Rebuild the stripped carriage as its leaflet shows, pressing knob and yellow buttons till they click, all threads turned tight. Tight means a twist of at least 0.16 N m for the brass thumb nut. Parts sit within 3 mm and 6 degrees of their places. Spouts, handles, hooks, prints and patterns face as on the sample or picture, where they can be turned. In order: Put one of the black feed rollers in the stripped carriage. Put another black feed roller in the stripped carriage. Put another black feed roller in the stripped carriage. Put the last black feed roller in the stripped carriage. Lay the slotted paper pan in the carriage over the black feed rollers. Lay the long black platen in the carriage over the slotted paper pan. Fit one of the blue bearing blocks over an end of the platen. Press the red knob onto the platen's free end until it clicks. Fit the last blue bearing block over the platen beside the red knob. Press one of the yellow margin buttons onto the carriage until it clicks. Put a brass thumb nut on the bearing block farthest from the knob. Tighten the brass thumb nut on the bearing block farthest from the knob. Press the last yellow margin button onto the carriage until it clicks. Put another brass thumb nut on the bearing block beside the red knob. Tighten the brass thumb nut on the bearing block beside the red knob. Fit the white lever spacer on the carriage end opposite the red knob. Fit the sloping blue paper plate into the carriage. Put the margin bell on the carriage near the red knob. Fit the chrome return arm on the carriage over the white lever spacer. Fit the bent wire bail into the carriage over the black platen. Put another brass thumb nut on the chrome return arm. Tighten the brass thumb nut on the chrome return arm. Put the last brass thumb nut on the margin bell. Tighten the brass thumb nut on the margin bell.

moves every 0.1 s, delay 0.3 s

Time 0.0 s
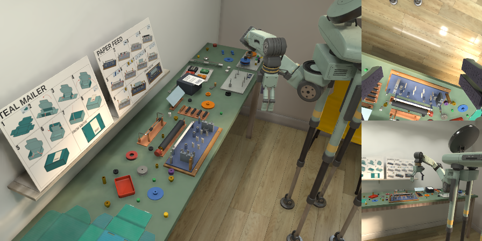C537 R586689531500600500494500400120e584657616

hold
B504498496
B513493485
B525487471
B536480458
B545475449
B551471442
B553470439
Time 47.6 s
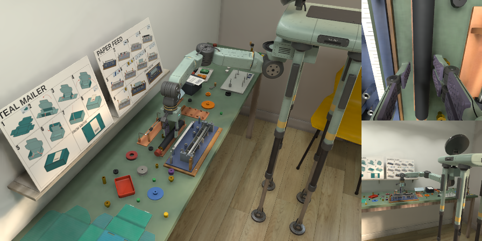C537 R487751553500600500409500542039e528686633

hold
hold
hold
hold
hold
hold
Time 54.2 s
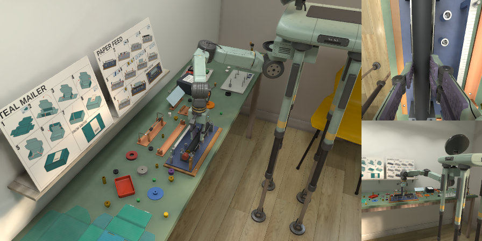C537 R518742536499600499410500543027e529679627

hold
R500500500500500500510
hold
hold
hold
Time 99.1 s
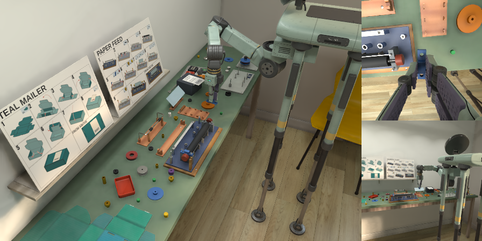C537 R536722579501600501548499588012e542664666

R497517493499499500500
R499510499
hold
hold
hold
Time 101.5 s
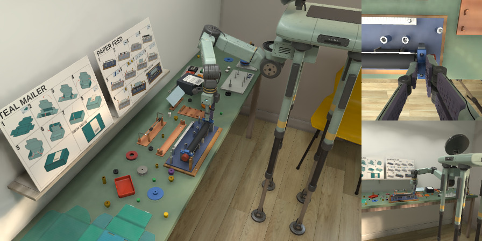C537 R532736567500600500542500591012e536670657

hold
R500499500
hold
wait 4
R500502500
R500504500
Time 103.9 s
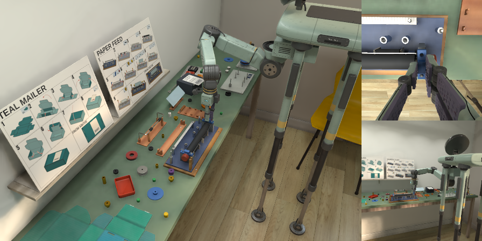C537 R532737567500600500542500591012e536670657

hold
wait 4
R500499499
hold
hold
R500499500
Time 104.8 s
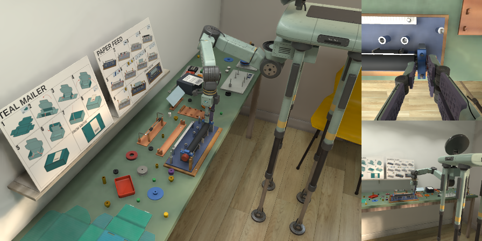C537 R532738567500600500542500591020e536671657

R500491501
R500483505500502500507
R500478520500508501500
R501477538500515501500e517498537
R500483553500520501500e522510551
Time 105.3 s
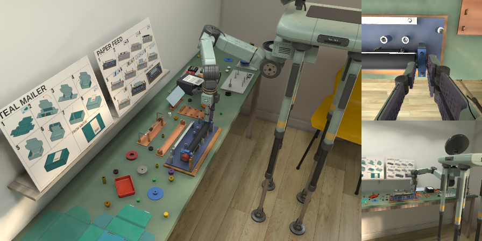C537 R532734567500600500543500590020e537669657

R500493562500524500500e531509557
R500499566500526500500e540503558
R500502566500526501500e547502556
R500504567500526501500e551504550
R500504565500525501500e553506544
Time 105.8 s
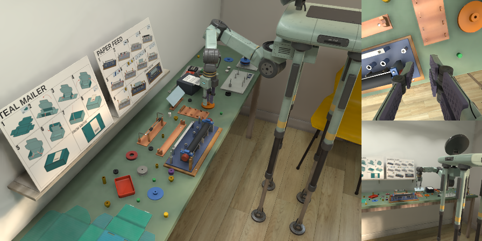C537 R532727595498600500573501568027e552670684

R500504565500525501500e556506539
R500504564500525500500e556506532
R500504566500526500500e560499526
R500503566500526501500
R500503565500525501500
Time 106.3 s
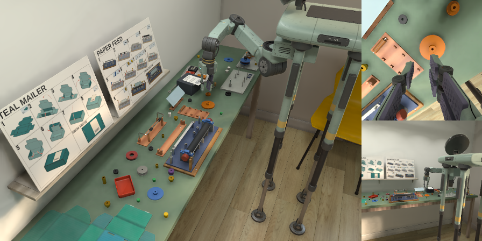C537 R532729631496600500596504527027e582673708

R500504565500525501500
R499504566500526501500
R500503566499525501500
R500503564499525502500e534509503
R500504565500525502500
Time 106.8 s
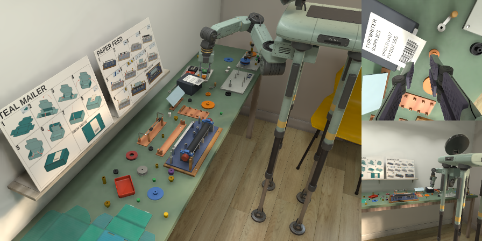C537 R532730667494600501597506478027e611675715

R499504565500525501500
R499503565499525501500
R499503564499525501500
R499503565499525502500
R499503564499525502500
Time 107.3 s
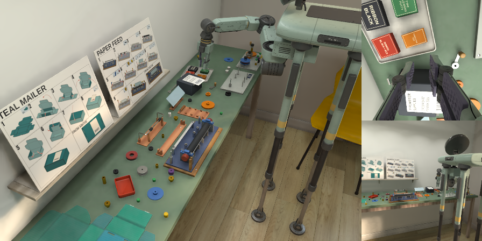C537 R532732702492600501577506436027e625678716

R500503564499525501500
R499504563499525501500e492508502
R498504565499525502500
R498506564498525502500
R498507564499525502500
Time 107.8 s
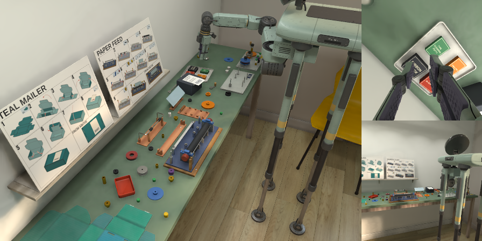C537 R532734737491600501538504408027e625681717

R497512562499524502500
R495517558499522501500
R494524545499517501500
R494527531500512501500
R495524517
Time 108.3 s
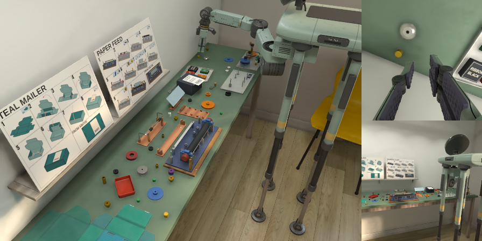C537 R531740772489599501494500400027e611686718

R495517506
R496509500501500500500
hold
hold
hold
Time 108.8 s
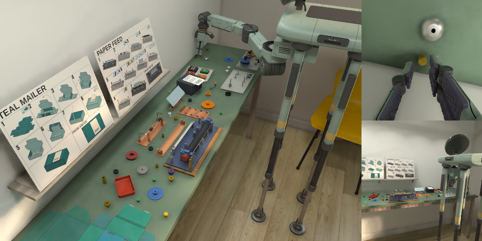C537 R530750781488599501483499402027e602692717

R500507499
R500513499
R500516499
R500513499
R500507500
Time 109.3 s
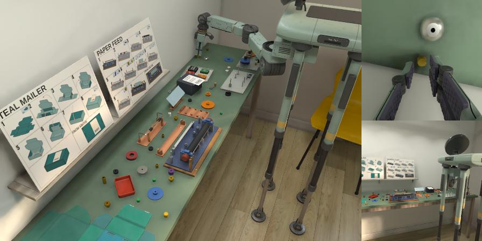C537 R530753780488599502483500402027e603693717

R499502500
hold
R500500500500500500473
hold
R500500500
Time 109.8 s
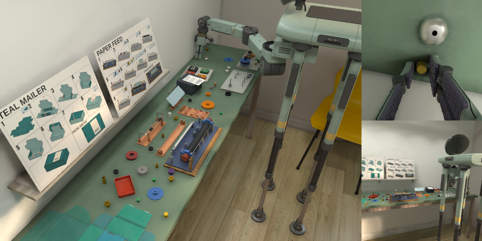C537 R529756780488599502483500402027e603695717

hold
hold
hold
hold
hold
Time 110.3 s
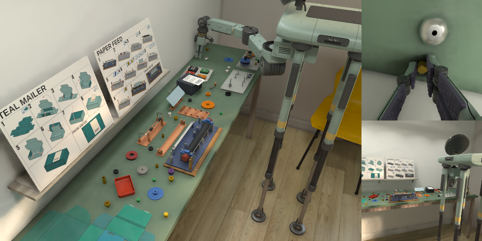C537 R530756780488599502483500402015e603695717

hold
hold
R501491499
R501481496500499500500
R501468486500496500500
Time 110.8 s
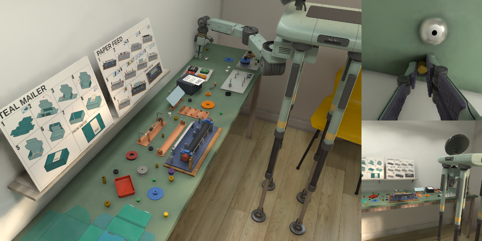C537 R530756780488599502483500402015e603695717

R501463473500493499500
R500464458501488499500
R498471446500485499500
R496478438500483498500
R495484437499481498500
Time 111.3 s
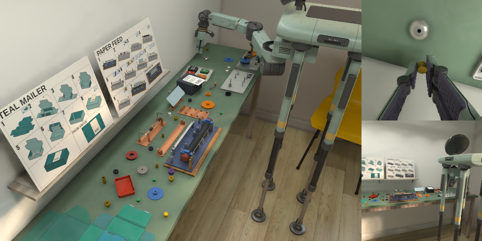C537 R530741769488599502493501400015e612686718

R495489435499481498500e511494499
R495492435499481498500e508496499
R494494434499481498500e502496499
R493495435499481499500
R493496435499481499500
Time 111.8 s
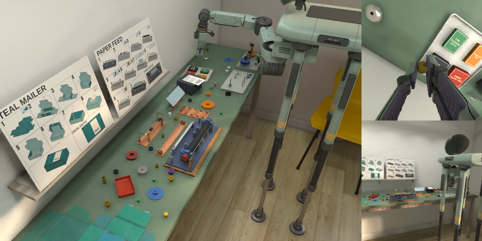C537 R527732735491600500527502404015e621679717

R493496435499481499500
R494496435499481499500
R494496434499481499500e479497499
R493496434499481499500e474499499
R493496433499481499500e469497497
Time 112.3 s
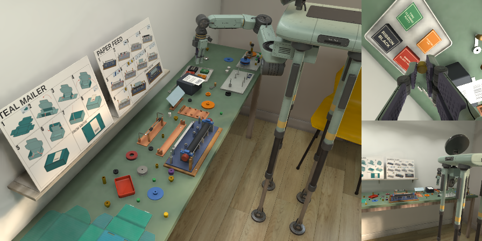C537 R524730699494600497559501419015e617676716

R493496435499481499500e466495495
R494495433499481499500e461494492
R494495435499481500500e460496490
R493496435498481500500e457497487
R494496435498481500500e454496483
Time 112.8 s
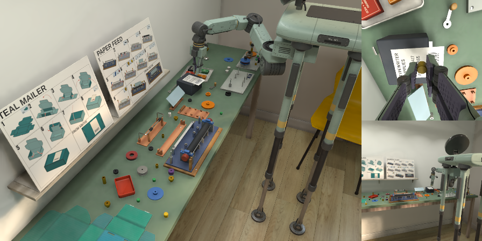C537 R521727664497600495583500445015e600674714

R494496434498481500500e452496479
R494496434498481500500e451497475
R493496436498482500500e452497471
R493496435498482500500e452498466
R494497435498481501500e454499462
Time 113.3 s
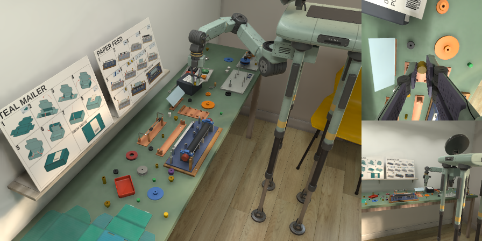C537 R518725628500600493597499478015e574671703

R494499434498481501500e455502458
R494501437498482501500
R494507436498482501500
R494513441498483501500
R495521453498487501500
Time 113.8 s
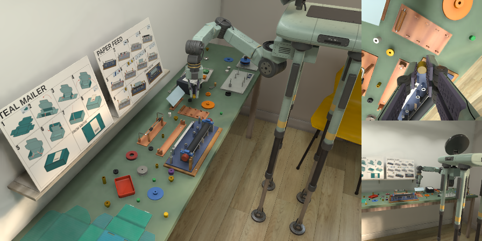C537 R515724592503599490599498513015e549671681

R496527469498491501500
R498524485
R499518495
R499510500499500500500
R499503501
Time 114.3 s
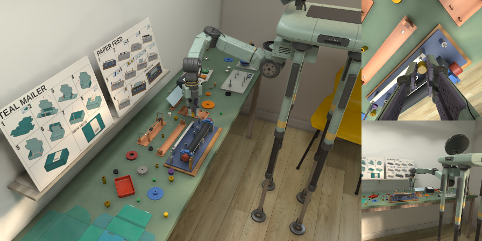C537 R513735570504599489594500534015e537676663

R499500501500500500500
hold
hold
R500501501
R500502501
R500504500
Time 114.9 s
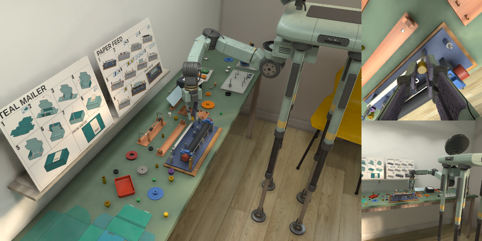C537 R513737570504599488594500534015e537677664

R500505500
R501505500
R501505500
R500506500e499506501
R500506500e499505500
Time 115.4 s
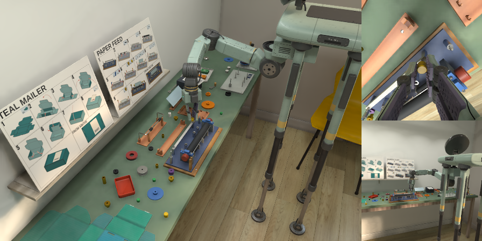C537 R513739570504599488594500534015e537678664

R500505500e499504500
R500505500
R500506500
R500509500
R500511500
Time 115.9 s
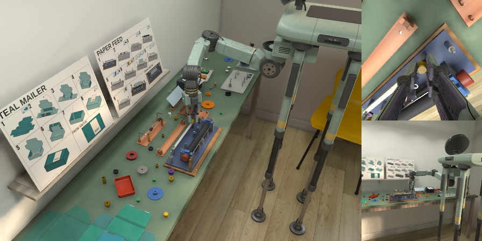C537 R513742570504599488594500534015e536680664

R500513500
R499500500
hold
R500500500
hold
hold
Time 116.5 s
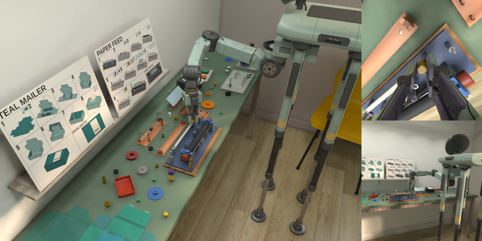C537 R513742570504599488594500534015e536680664

hold
R500498500
R500497500
hold
hold
R500500500
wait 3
R500500500500500500510
R500500500500500500507
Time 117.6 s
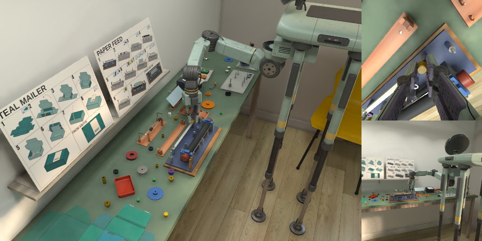C537 R513742570504599488594500534015e536680664

hold
hold
hold
hold
hold
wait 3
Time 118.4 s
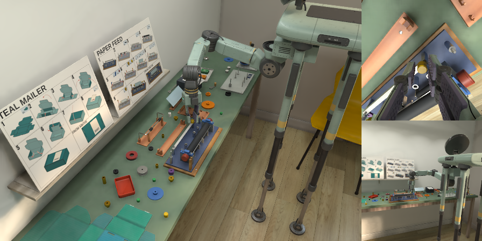C537 R513742570504599488594500534022e536680664

hold
hold
R500498500
R500497500
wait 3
R500491500
R497482501500500500510
R485474507
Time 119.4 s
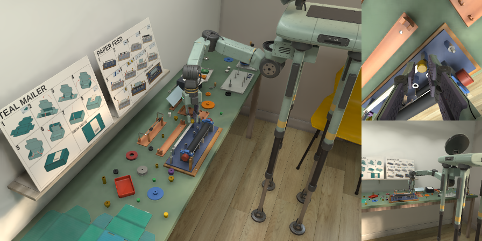C537 R513741570504599488594500534022e536680664

R472471514
R465475517
R466482516
R475488511
R484493507
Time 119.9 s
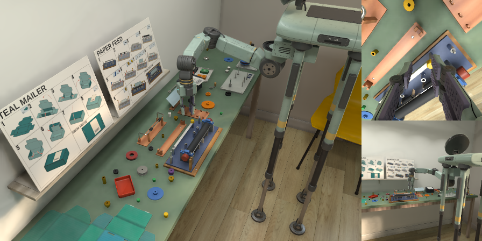C537 R502729575504599488594500534032e538675664

R492497503
hold
hold
hold
hold
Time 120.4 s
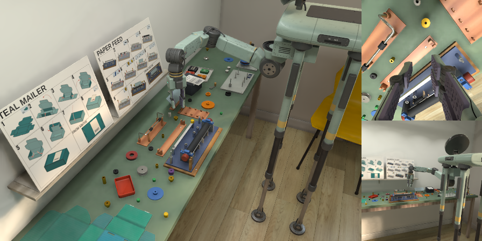C537 R494725579504599488594500534032e538674663

hold
R500501500
R500502500
hold
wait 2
B500501501
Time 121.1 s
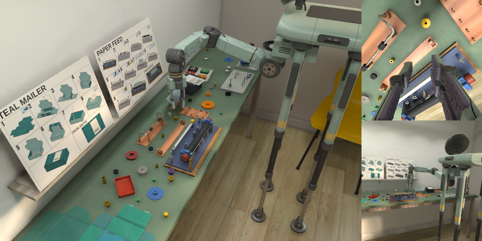C537 R495726579504599488594500534032e538674663

B502505505
R500500500 B504511510
B507517515
B508523520
B510527524
B511531528
B512535531
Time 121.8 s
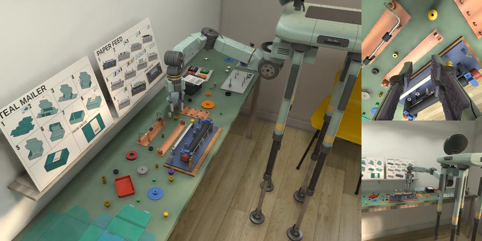C537 R491725569504599488593500537032e530674652

B513538534
B514541537
B514541537
B515542538
B515542537
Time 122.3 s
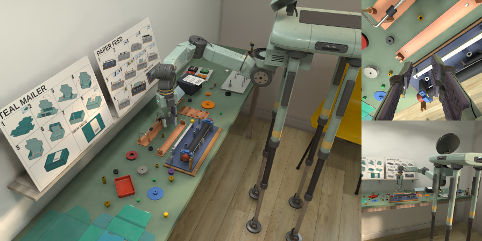C537 R484725534506599489588500548032e511674620

B514542537
B513540535
B513537533
B512534531
B511529527
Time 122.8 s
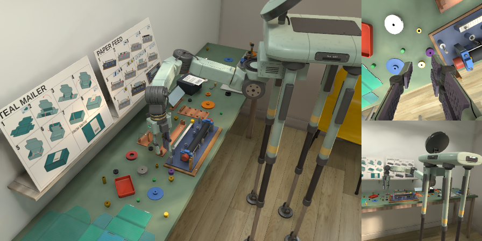C537 R479726490507599490580500560032e495674580

B509525523
B507521519
B505515513
B504509508
hold
